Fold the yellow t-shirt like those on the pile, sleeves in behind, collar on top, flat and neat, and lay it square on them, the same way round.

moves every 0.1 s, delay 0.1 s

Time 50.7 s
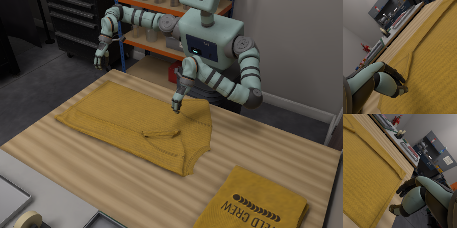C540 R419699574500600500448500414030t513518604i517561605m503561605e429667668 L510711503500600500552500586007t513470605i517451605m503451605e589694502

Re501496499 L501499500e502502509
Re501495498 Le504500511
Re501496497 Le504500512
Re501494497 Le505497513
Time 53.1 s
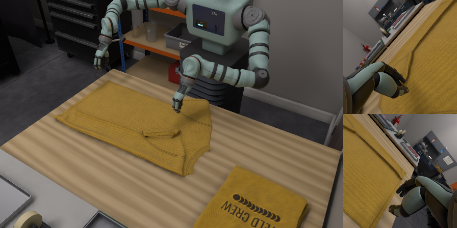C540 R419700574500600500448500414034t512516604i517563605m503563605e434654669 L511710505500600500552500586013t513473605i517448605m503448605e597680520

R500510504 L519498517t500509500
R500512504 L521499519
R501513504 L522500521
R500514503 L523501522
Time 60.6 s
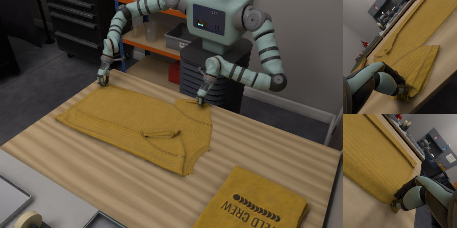C540 R416728577500600499448499414003t513529605i517545606m503545605e438669669 L539728534500600500552500586000t513470606i518458605m504457606e622692530

R500502501t500505499i500496499m500498500 Lt503472488i498514493m501507495
Rt501517495i499491497m501496498 Lt504464482i497519489m501509493
Rt503528488i498484493m501492495
Rt504536482i498479489m501489494 Li498521489m500510494
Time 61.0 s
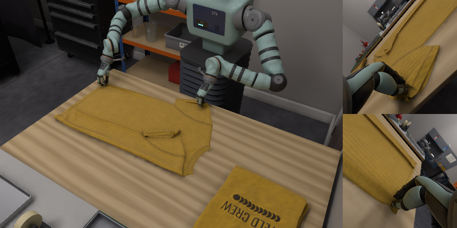C540 R416728577500600500448499414001t513529606i517543606m503544606e438669669 L539728534500600500552500586000t513469605i518458605m504459605e622692530

Ri498479489 Lm501509495
Rm501488494
hold
hold
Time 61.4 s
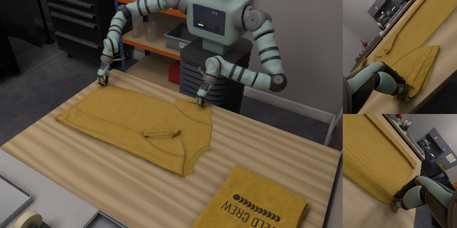C540 R416728577500600500448500414000t513530606i518542605m503544606e438669669 L539728534500600500552500586000t513469605i518458606m505459605e622692530

hold
R500497500502500499500m500488493 L500489499501500499500
R500493500503499498500 L499478498502500498500
R500490499503499498500 L498472496502500498500
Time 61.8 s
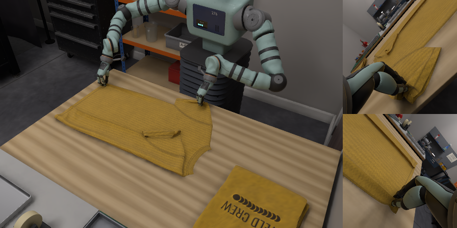C540 R416727577501600502448502414000t513530606i517542605m505544606e437668668 L539725534501600501552499586000t513469605i518458606m506459605e621692530

R500488499503500498500 L497472495503500498500
R499487498 L496472493503500499500
R499488497502500499500 L495473490503500499500
R498489496503500498500 L493475487503500498500
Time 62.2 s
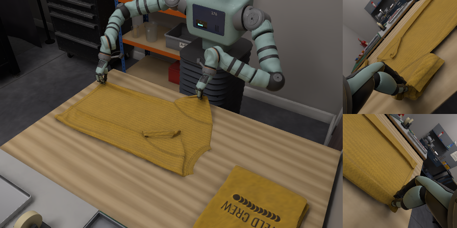C540 R415723576503600505449506414000t513530606i517542605m506544606e436665666 L537713531503600506552494585000t513469605i518458606m506459605e617688525

R497490496503500498500 L491476486502500498500
R497491495503500498500 L490477484502500498500
R497491495503500498500 L489479483503500498500
R496492494503500499500 L488480481503500499500
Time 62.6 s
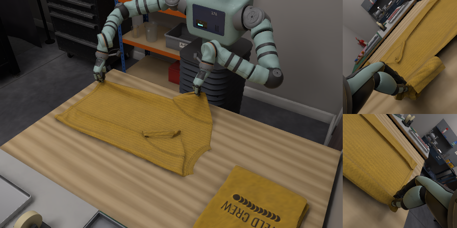C540 R414719574506599510449512415000t513530606i517542605m506544606e435663663 L533704524506599510551489585000t513469605i518458605m506459605e612680520

R496492494503500499500 L488482480502500499500
R497493493502500498500 L487485479502500498500
R496494493502500498500 L486487478503500498500
R495494493503500499500 L486488477503500499500
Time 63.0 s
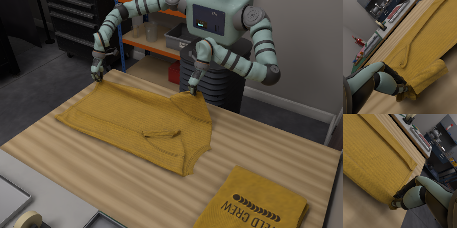C540 R412717571509599514449517415000t513530606i517542605m506544606e435662657 L527697515509599514551483584000t513469605i518458605m506459605e606673516

R496495493503500499500 L485490476502500499500
R496496493502500499500 L485493476502500499500e481499502
R496497493502500499500 L486495477502500499500e481501503
R498497496502500499500 L492497486
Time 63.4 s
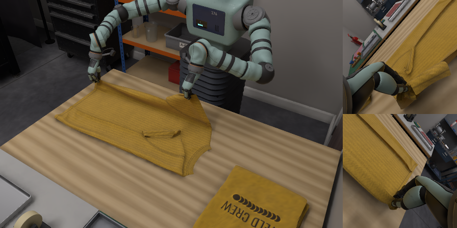C540 R410715567511598518450521416000t513530606i517542605m506543606e435662651 L520693504511598519551478583000t513469605i518458605m506459605e599671515

hold
hold
hold
hold
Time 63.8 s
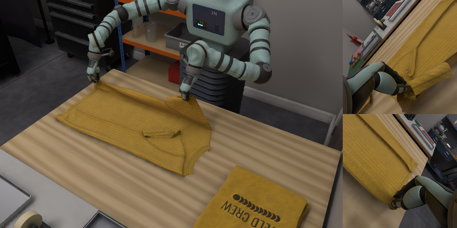C540 R410715566512597520450523416000t513530606i517542605m506543606e435662649 L519693501511598519551478583000t513469605i518458605m506459605e597671515

hold
hold
hold
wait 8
L501497501
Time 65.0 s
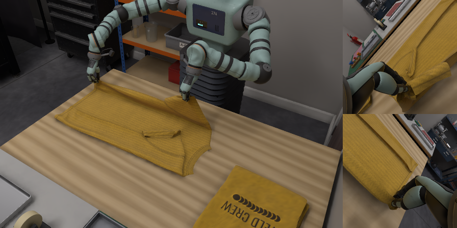C540 R410715566511597520450523416000t513530606i517542605m506543606e435662649 L519693501511598519551478583000t513469605i518458605m506459605e597671515

R501497501e499502498 Le497500498
Re497504499 Le497502496
Re496506499 L501497500e496504494
R501497500e495507499 Le496504493
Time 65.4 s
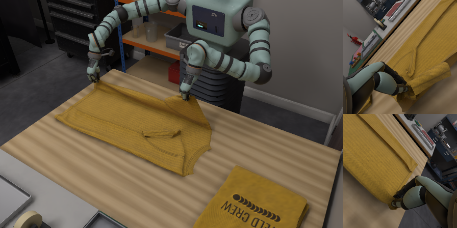C540 R410715567511597520450523416000t513530606i517542605m506543606e435662649 L519693501511598519550478583000t513469605i518458605m506459605e596671515

Re494508500 Le496504491
Re494509500 Le496504490
Re493511500 Le495505489
R501496500e493512499 Le495504489
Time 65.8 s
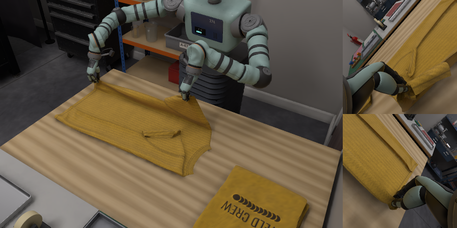C540 R410715566511597520450523416000t513530606i517542605m506543606e432666650 L519693501511598519551478583000t513469605i518458605m506459605e596673511

Re493512499 Le495504489
Re493511499 Le495503489
Re493512499 Le495504489
Re493513498 Le495504489
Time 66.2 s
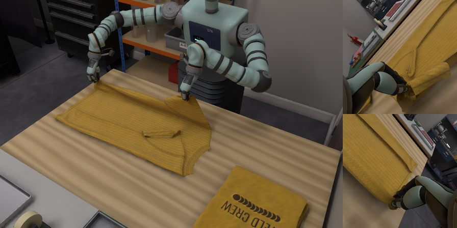C540 R410715566511597519450522416000t513530606i517542605m506543606e429670651 L519693501511598519551478583000t513469605i518458605m506459605e595674506

R501498501e493513498 Le495503490
Re494512497 L501498501e495503492
R501498501e495510497 L502498501e495503494
R501499501e496509496 L502499501e496504495
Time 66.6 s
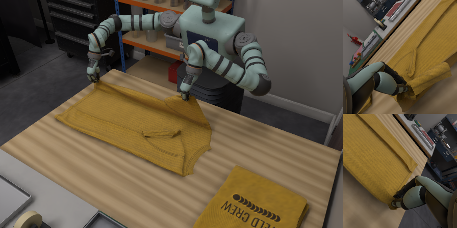C540 R410715566511597519450522416000t513530606i517542605m506543606e426675651 L519693501511598519551478583000t513469605i518458605m506459605e594675501

Re497508496 Le496504496
R501499500
hold
hold
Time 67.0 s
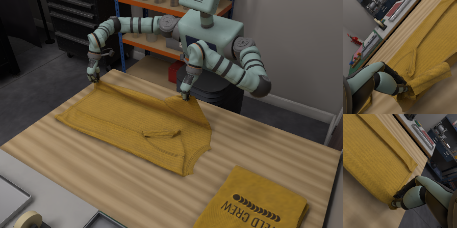C540 R409715566511597519450522416000t513530606i517542605m506543606e425678651 L519693501511598519551478583000t513469605i518458605m506459605e593676499

hold
hold
hold
hold
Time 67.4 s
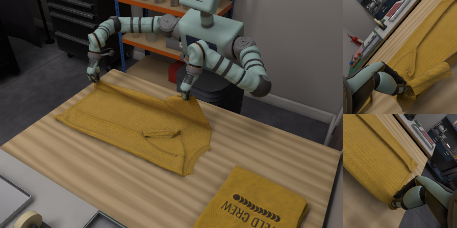C540 R410715566511597519450523416000t513530606i517542605m506543606e425678651 L519693501511598519551478583000t513469605i518458605m506459605e593676499

hold
hold
R499498498501500499500 L494499490501500499500
R497497494 L487499480502499498500
R496498492502500499500 L485502477503499498500e479511501
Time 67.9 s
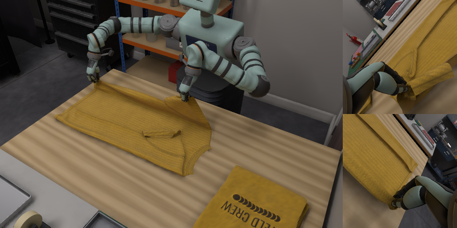C540 R409715566512597520450524417000t513530606i517542605m506543606e425678650 L517693498512597520550476583000t513469605i518458605m506459605e592676499

R496500493503500498500 L486504478503500498500e479514502
R496501493503500498500 L487506478e480514503
R497500494502500499500 L488505480501500499500e480512504
R497501495502500499500 L489508481502500499500
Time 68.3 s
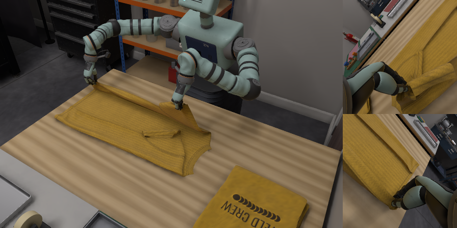C540 R407715562515596524451528418000t513530606i517542605m506543606e425679644 L511695488515596524549472582000t513469605i518458605m506459605e584680500

R497502494502500499500 L489510481502500499500
R497504494502500499500 L489512482502500499500
R497504495502500499500 L489514483502500499500
R498503496503500499500 L490515485501500499500
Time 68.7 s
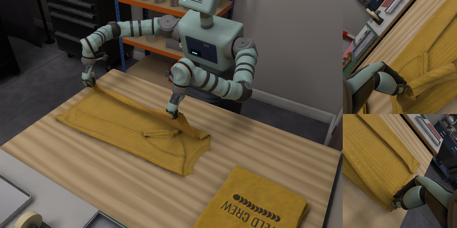C540 R405717559517595527451532419000t513530606i517542605m506543606e425680639 L506700479517594529549467581000t513469605i518458605m506459605e576684501

R498504496503500499500 L492516486501500499500
R498505496502500499500 L493517487502500498500
R499505496502500498500 L493518489502500498500
R498506497502500498500 L494518490501500499500
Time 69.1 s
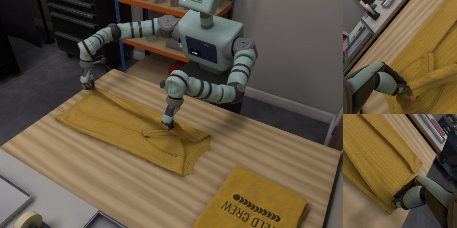C540 R404720557519593531452536420000t513530606i517542605m506543606e426681634 L502708473520593532547462580000t513469605i518458605m506459605e569687504

R499506498502500499500 L496519492501500499500
R500506499503500499500 L497520494502500499500
R500506499503500499500 L498520495502500499500
R500506499502500499500 L499521497502500499500
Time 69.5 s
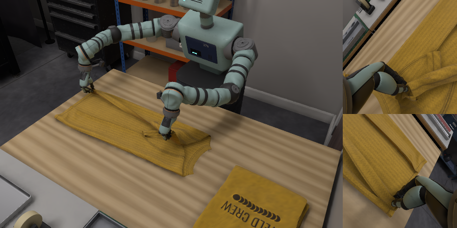C540 R403723556521591535453541422000t513530606i517542605m506543606e426682630 L500717469522591535547459578000t513469605i518458605m506459605e564689506

R500506500502500499500 L500520499502500499500
R501503500 L501511500
L502502501
R501498501500500500500
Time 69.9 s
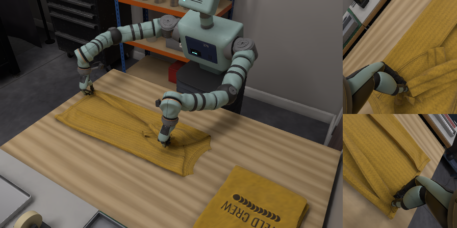C540 R403726556522590537453543423000t513530606i517542605m506543606e427683628 L499724468523590537546456577000t513469605i518458605m506459605e562692507

hold
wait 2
Rt504532484i498482490m498490494 L501498501t503470485i498517491m499507495
R501497500t502515493i500496497m498500497 L501497500t501486493i499503497m498498498
Rt500495499i500512500m498512500 Lt500506499i500488501m498485501
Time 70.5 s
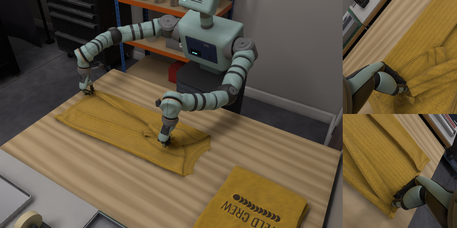C540 R403726556522590537454543423000t513530606i518542605m506543606e427683628 L499724468523590537546456577000t513469605i518458605m506459605e562692507

R501497500t500487499i500517500m498515500 L501497501t499514500i500484501m498482501
R500497500t500484500i499518500m498515500 L501497500t500517500i500482500m498483501
R500497500t500489500i500511500m499508500 L501497500t500511500i500489499m499492500
R501497499t500496500i500503500 L501497501t500503500i500496499
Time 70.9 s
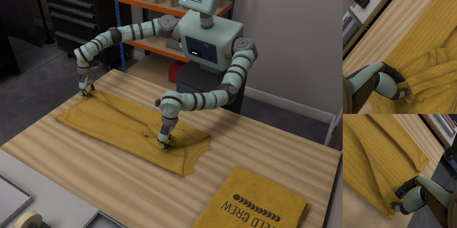C540 R403725556522590537454543423024t513521604i518558605m504558605e427683627 L499724467523590537546456577023t513479605i518443606m504442605e562691507

R501496499 L501497501
Rt500501500 L501497500
R501497500 L502497500
R501497500 L502497501
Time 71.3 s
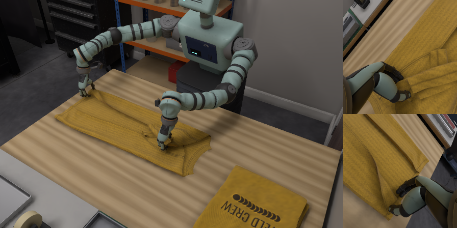C540 R402724555522590537454543423031t513517604i518561605m503561605e427683627 L499723467523590537546456577030t513482605i518439605m503439605e561690508

R501497500 L501497501
L501497501
hold
hold
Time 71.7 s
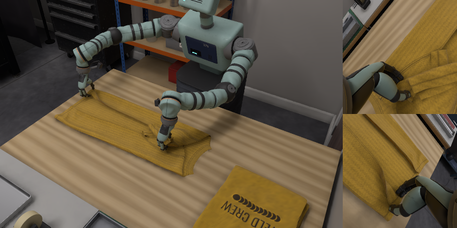C540 R402724555522590537454543423030t513518604i518561605m503561605e427683626 L498723466523590537546456577030t513482605i518439605m503439605e560689508

hold
hold
R502498501
L503499503
R502498501
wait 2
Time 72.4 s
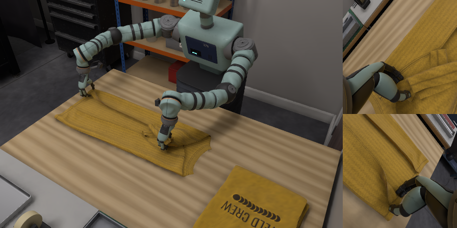C540 R402724555522590537454543423030t513518604i518561605m503561605e427683626 L499723467523590537546456577030t513482605i518439605m503439605e561690508

R502499502494500503500 L499497498499500501500
R503500503489500507500 L497496494498500502500
R503500504487500509500 L497494495498500502500
R502500503486500509500 L498492496498500502500
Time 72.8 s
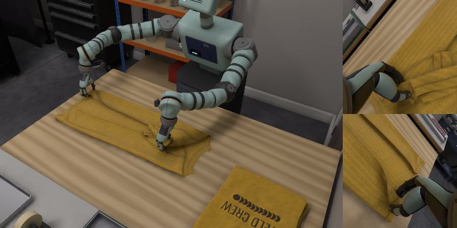C540 R403725555516595527451532419030t513518604i518561605m503561605e426684632 L497722465521591536547458578030t513482605i518439605m503439605e560689508

R501500501486500509500 L498490496497500501500
R500500499487500508500 L499488497497500501500
R498500496488500507500 L502484499498500502500
R497500493491500506500 L504481500498500502500
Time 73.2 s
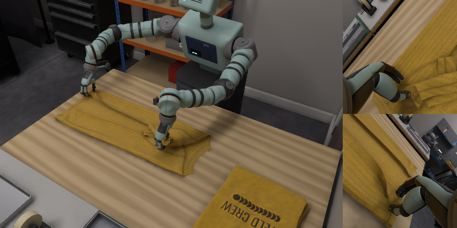C540 R402725554504600507449508415030t513518604i518561605m503561605e425687644 L496718462520592532548462579030t513482605i518439605m503439605e558686508

R495500490495500503500 L506478502498500502500
R493499487 L507475503498500501500
R491499485 L508473504498500501500
R491499485 L509472505498500502500
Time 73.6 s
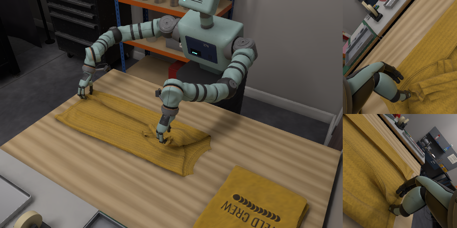C540 R399726549501600500449500414030t513518604i518561605m503561605e425689643 L498708463518594529548466580030t513482605i518439605m503439605e561683507

R492498485 L511471505498500502500
R492497485 L511471505498500501500
R492497486 L511472505
R492496488 L511474505499500501500
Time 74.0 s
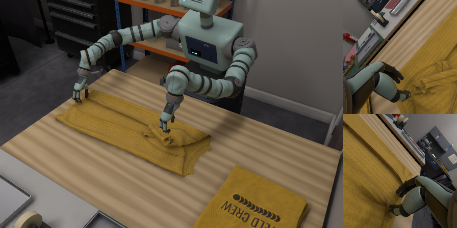C540 R395726542501600500449501414030t513518604i518561605m503561605e427690634 L501696464516595526549470582030t513482605i518439605m503439605e565680505

R494489490 L511476505
R497481493 L511478505
R499473497 L510480505
R502467501 L509482505
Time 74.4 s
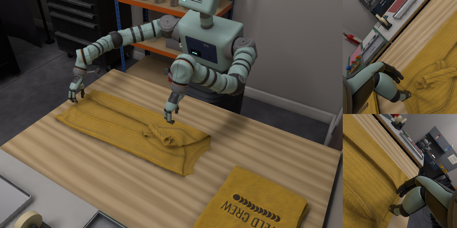C540 R392721538501600500449501414030t513518604i518561605m503561605e428689627 L505687466515596525549471582030t513482605i518439605m503439605e568676504

R505464506 L509485504
R507463510 L507489503
R508465512 L506491503
R508470511 L506493503
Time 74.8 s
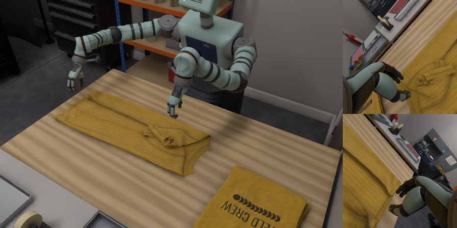C540 R394706540500600500449500414030t513518604i518561605m503561605e427682628 L508682467515596525549471582030t513482605i518439605m503439605e570672503

R506482507
hold
hold
hold
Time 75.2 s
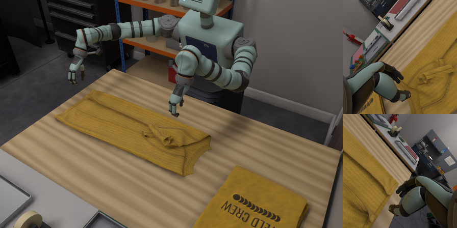C540 R395700543500600500449500414030t513518604i518561605m503561605e426679631 L509681468515596525549471582030t513482605i518439605m503439605e571671503

hold
hold
R502498501 B500499500
R503498500
R503499500 B501498500
